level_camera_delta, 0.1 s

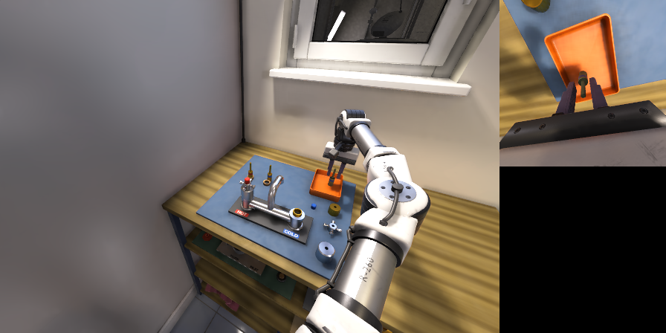R 335 453 593, 0 100 1, -86 0 51, 26. Base. Camera 527, 0 58 82, 100 0 0

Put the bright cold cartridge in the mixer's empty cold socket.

R500494500500502500500 B500500500
